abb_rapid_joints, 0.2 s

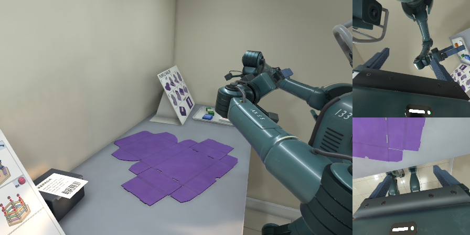R joints 99 46 -72 115 -73 109 -107, 377 -178 188, 0 0 -100, 0 -100 0, 110. L joints 105 57 -91 115 12 57 -39, 314 50 351, -42 -90 6, 63 -34 -70, 110. Torso joints 255. Base. Camera 357 757 480, 29 -89 -35, -94 -33 5
T_ROB_R: MoveAbsJ [99.1,46.3,-71.9,115.0,-73.2,109.3,-107.5], vmax, fine, tool0;
T_ROB_R: g_MoveTo 110.0;
T_ROB_L: MoveAbsJ [104.9,57.5,-91.0,114.8,11.8,56.9,-39.2], vmax, fine, tool0;
T_ROB_L: g_MoveTo 110.0;
Set_torso [254.8];
Set_base [0.0,0.0,0.0];

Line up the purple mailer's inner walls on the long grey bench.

T_ROB_L: MoveAbsJ [103.7,59.7,-94.7,113.0,27.3,44.7,-27.5], vmax, fine, tool0;
Set_base [-0.1,0.0,0.0];
